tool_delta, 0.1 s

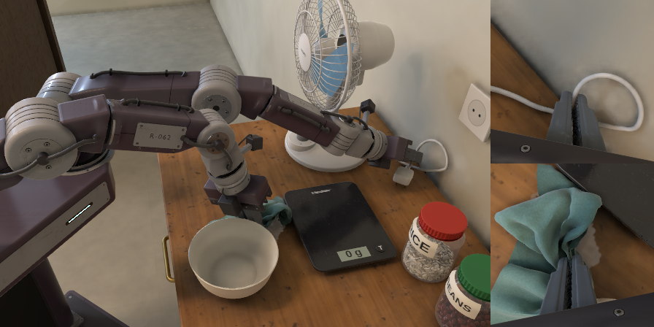R 21 692 611, 30 95 5, 86 -25 -44, 4. L 390 671 816, 79 50 34, 57 -43 -70, 5. Camera 711, 0 65 76, 100 0 0

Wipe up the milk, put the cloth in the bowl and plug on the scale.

R499485498502501492502 L500500500500500500495
